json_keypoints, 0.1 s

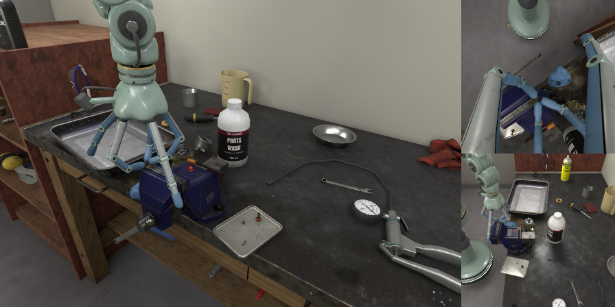R 319 -416 125, 3 7 -100, 93 -36 0, 11, tips 0 -12 165, 123 -40 177, 7 10 165, -7 9 164, -127 -41 176. Camera -115 -677 456, 84 16 -51, 21 -98 3
{"arm": {"points": [314.9, -424.8, 244.5, 304.1, -410.8, 124.8, 333.1, -422.0, 124.9], "thumb": [0.0, -11.9, 164.6], "index": [123.3, -40.1, 177.1], "middle": [7.2, 9.9, 165.2], "ring": [-6.5, 9.0, 164.4], "little": [-126.6, -41.1, 176.0]}}

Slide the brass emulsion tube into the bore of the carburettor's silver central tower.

{"arm": {"points": [315.0, -424.9, 244.3, 302.9, -410.4, 124.6, 334.5, -422.6, 124.7], "thumb": [0.0, -12.3, 165.4], "index": [126.8, -41.0, 175.2], "middle": [7.2, 10.2, 165.1], "ring": [-8.2, 11.9, 166.5], "little": [-131.4, -42.4, 171.7]}}
